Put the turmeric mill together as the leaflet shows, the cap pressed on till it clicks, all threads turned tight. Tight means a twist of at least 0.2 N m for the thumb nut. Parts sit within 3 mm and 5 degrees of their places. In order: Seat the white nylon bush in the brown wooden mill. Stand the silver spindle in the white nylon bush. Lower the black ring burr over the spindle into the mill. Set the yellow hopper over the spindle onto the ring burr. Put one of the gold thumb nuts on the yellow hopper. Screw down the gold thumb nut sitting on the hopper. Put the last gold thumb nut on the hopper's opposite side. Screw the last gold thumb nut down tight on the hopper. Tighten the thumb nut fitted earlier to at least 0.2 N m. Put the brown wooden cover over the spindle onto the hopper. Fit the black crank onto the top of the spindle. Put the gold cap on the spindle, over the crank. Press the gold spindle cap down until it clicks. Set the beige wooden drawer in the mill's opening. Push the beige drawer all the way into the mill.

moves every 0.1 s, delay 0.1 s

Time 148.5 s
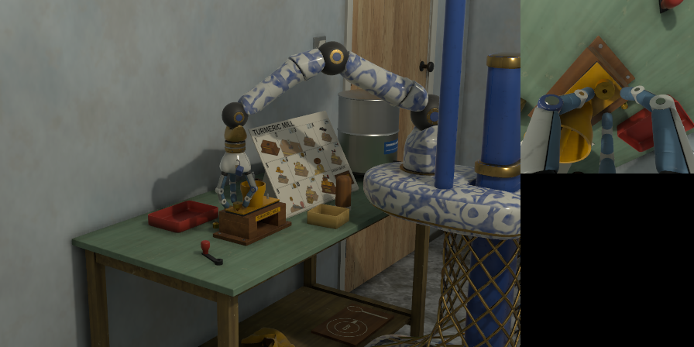C515 R479660769500600500406500535045t500470647i526515646m473515647e549561791

R501499489
R502499481
R495500478
R487500483t500504499
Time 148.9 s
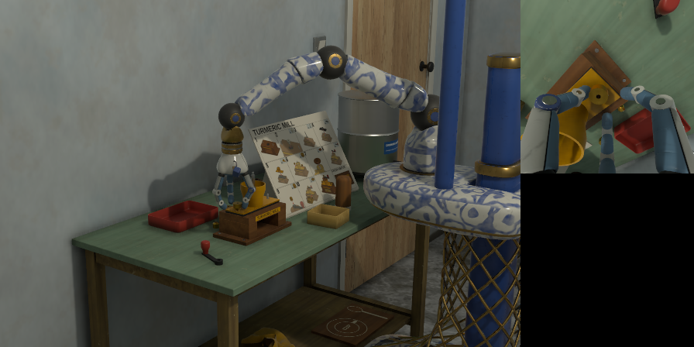C515 R478660765501600500406500535049t500465648i526515646m473515647e547563789

R485500490t500506499
R499500490t500507498
R515500491t500507498
R522498510t500501500
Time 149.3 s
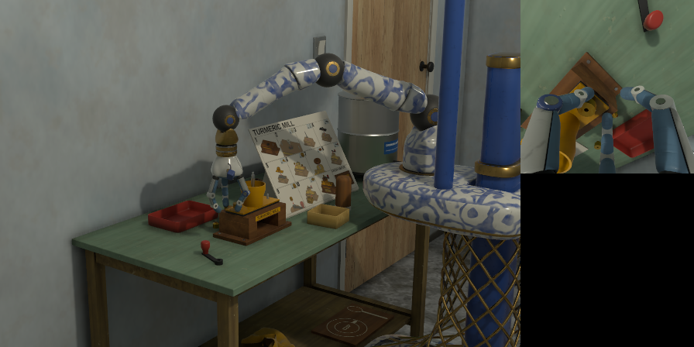C515 R476661759501600500406500535045t500470646i526515646m473515647e546568785

R518499531t500498501
R500500531
R484500517
R488500500
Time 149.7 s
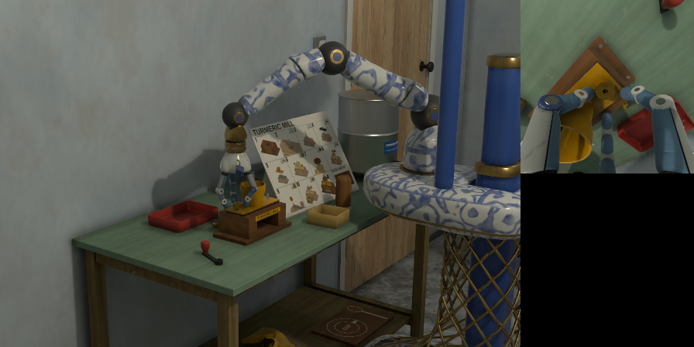C515 R479660769500600500406500535045t500470647i526515646m473515647e549560791

R500499489
R502499481
R495500478
R487500483t500504499
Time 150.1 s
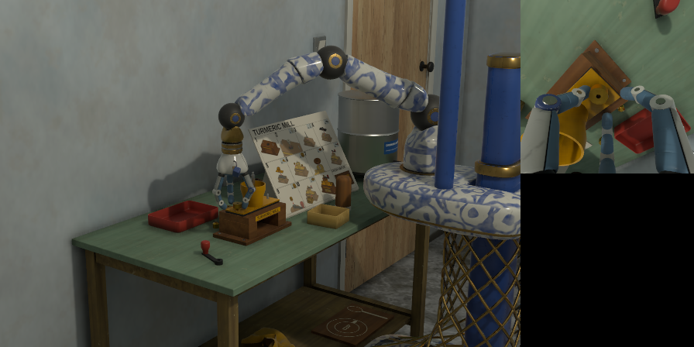C515 R478660765501600500406500535049t500465648i526515646m473515647e548563789

R485500489t500506498
R499500490t500507498
R515500492t500507498
R522498510t500501500
